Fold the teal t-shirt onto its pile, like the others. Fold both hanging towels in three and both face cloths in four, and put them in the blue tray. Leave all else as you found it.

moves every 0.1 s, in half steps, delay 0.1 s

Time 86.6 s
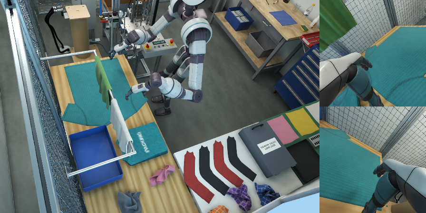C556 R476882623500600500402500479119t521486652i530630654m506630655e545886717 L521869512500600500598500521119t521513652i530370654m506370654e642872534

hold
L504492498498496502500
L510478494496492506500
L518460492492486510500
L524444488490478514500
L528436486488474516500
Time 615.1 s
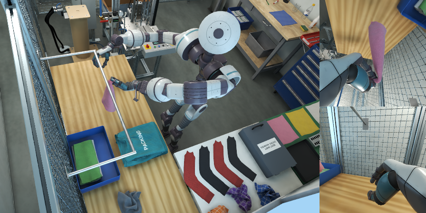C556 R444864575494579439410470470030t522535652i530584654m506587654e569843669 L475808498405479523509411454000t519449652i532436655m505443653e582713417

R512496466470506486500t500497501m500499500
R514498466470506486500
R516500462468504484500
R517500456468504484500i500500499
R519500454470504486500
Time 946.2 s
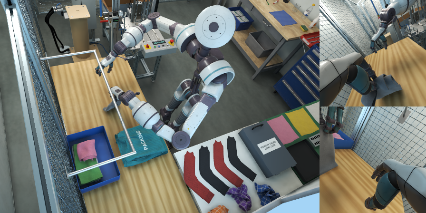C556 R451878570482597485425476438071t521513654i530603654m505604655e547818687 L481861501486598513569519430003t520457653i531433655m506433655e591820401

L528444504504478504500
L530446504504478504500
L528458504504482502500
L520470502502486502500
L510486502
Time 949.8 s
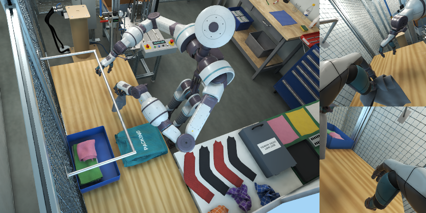C556 R451878570482597485425476438071t521513654i530603654m505604655e547818687 L489847502479597512581524446003t519457653i531433655m506433655e598819397

hold
hold
L498510500500500498500
L494520502
L488530504500500496500
L482534506500498496500
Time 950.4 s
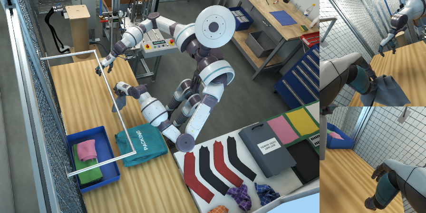C556 R451878570482597485425476438071t521513654i530603654m505604655e547818687 L489849502480597512581523446003t519457653i531433655m506433655e598820398

L478536510
L476536512498500498500
L474532516e478508518
L472528518
L472526520
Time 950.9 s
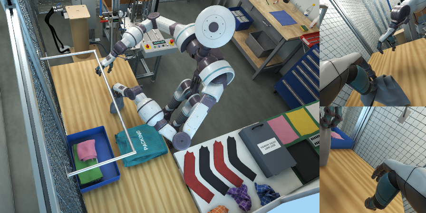C556 R451878570482597485425476438071t521513654i530603654m505604655e547818687 L483858505483598512582520446003t519457653i531433655m506433655e593824402

L472528522
L472528520
L472526520
L472526518502500502500
L470524518
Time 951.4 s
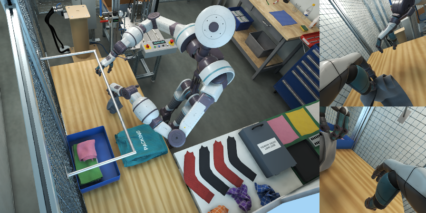C556 R451878570482597485425476438071t521513654i530603654m505604655e547818687 L475866510483598512582520446003t519457653i531433655m506433655e587827408

L470524520502498504500
L470524520
L470526520
L470524522500500502500
L470526520
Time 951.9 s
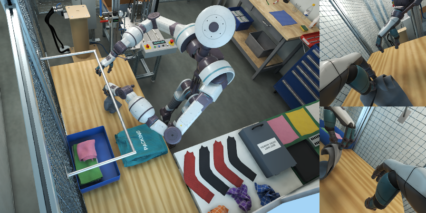C556 R451878570482597485425476438071t521513654i530603654m505604655e547818687 L467872515482597513582522447003t519457653i531433655m506433655e581832415

L470526520502500504500
L470524520
L472524520e480506526
L470522520500500502500
L468522522
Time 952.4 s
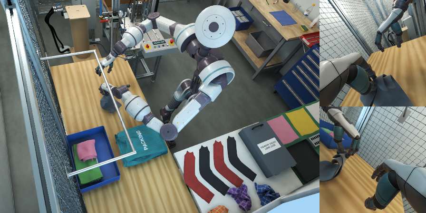C556 R451878570482597485425476438071t521513654i530603654m505604655e547818687 L459879520481597514581524447003t519457653i531433655m506433655e576835422

L470524522500500502500
L470522522502500504500
L468520520
L468522520
L468522520
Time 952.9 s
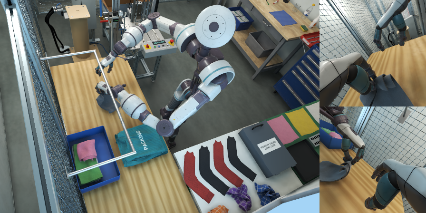C556 R451878570482597485425476438071t521513654i530603654m505604655e547818687 L450885526479597515581526447003t519457653i531433655m506433655e570837431

L470522520500498502500
L468522522
L470520522502500504500
L476516518
L482512510
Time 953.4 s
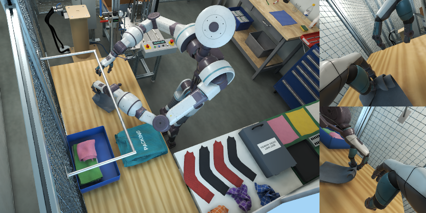C556 R451878570482597485425476438071t521513654i530603654m505604655e547818687 L442890532478596515581527447003t519457653i531433655m506433655e565838440

L490504506
hold
hold
hold
hold
hold
